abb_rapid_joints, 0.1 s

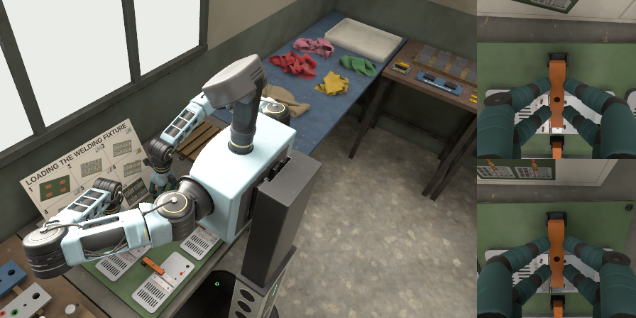R joints 80 19 -106 108 -105 75 2, 354 -7 50, 0 0 -100, -1 -100 0, 11, tips 19 -13 130, 19 14 131, -19 14 131, -19 -13 131. L joints 89 61 -117 126 -108 68 -22, 355 219 50, 0 1 -100, -1 -100 -1, 11, tips 19 14 130, 19 -13 131, -19 -13 131, -19 14 131. Torso joints 764. Base. Camera -289 628 1139, 34 -62 -70, -82 -57 10
T_ROB_R: MoveAbsJ [80.3,19.4,-105.9,107.7,-104.9,74.6,2.3], vmax, fine, tool0;
T_ROB_R: g_MoveTo 10.9;
T_ROB_R: Set_thumb [18.9,-13.3,130.2];
T_ROB_R: Set_index [18.6,13.8,130.6];
T_ROB_R: Set_middle [-18.6,14.1,130.9];
T_ROB_R: Set_ring [-18.6,-12.8,130.9];
T_ROB_L: MoveAbsJ [88.9,61.4,-117.2,125.9,-108.1,68.2,-22.3], vmax, fine, tool0;
T_ROB_L: g_MoveTo 10.8;
T_ROB_L: Set_thumb [18.6,14.1,130.5];
T_ROB_L: Set_index [18.6,-12.8,130.8];
T_ROB_L: Set_middle [-18.6,-12.7,130.7];
T_ROB_L: Set_ring [-18.6,14.1,130.8];
Set_torso [764.3];
Set_base [0.0,0.0,0.0];

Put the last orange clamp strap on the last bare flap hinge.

T_ROB_R: MoveAbsJ [79.9,19.3,-106.2,107.2,-105.3,74.3,2.2], vmax, fine, tool0;
T_ROB_R: g_MoveTo 0.0;
T_ROB_R: Set_thumb [18.9,-4.6,126.8];
T_ROB_R: Set_index [18.6,-0.7,124.9];
T_ROB_R: Set_middle [-18.6,-1.8,124.3];
T_ROB_R: Set_ring [-18.6,3.1,124.2];
T_ROB_L: MoveAbsJ [88.6,61.1,-117.4,125.6,-108.4,67.9,-22.0], vmax, fine, tool0;
T_ROB_L: g_MoveTo 0.0;
T_ROB_L: Set_thumb [18.6,4.8,127.0];
T_ROB_L: Set_index [18.6,2.0,124.4];
T_ROB_L: Set_middle [-18.6,2.1,124.4];
T_ROB_L: Set_ring [-18.6,-1.3,124.3];
Set_base [0.0,-0.1,0.0];
